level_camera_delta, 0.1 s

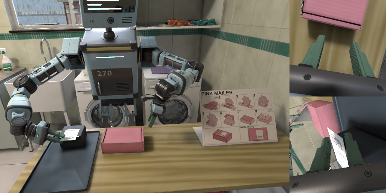R -439 573 780, 91 42 7, -42 91 -3, 25. L 19 525 845, -34 94 3, -2 -3 100, 44. Base. Camera 1440, -1 40 91, 100 2 0

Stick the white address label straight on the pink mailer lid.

R499500500500500500497 L500500500 B500500500
